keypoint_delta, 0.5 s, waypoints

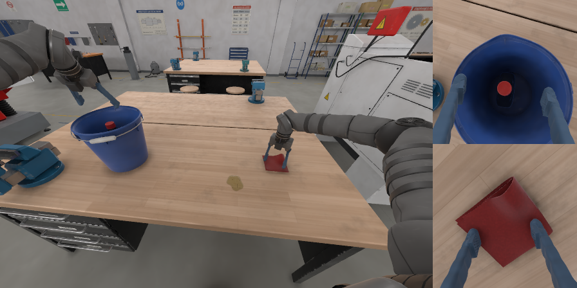R 318 558 561, 2 100 -1, 82 -2 -57, 85. L -508 243 603, -18 86 48, 98 14 12, 124. Camera 580, 0 61 79, 100 0 0

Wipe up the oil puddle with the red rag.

R505510499516497484471502515 L501500501
